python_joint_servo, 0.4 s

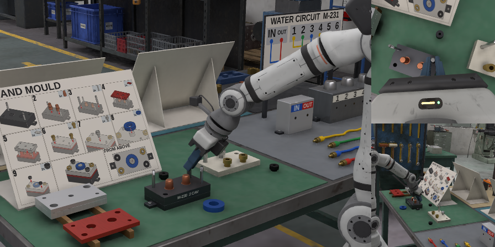R joints -20 -5 129 1 24 0, 484 155 70, 51 19 -84, 34 -94 -1, 11. Torso joints 261. Base. Camera -574 1113 624, 71 -63 -30, -66 -75 1
arm.servo_j([-0.348, -0.094, 2.249, 0.011, 0.413, -0.005])
arm.gripper.move(0.011)
torso.move(0.261)
base.move(0.000, 0.000, 0.000)

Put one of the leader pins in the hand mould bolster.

arm.servo_j([-0.350, -0.088, 2.248, 0.001, 0.413, 0.005])
arm.gripper.move(0.026)
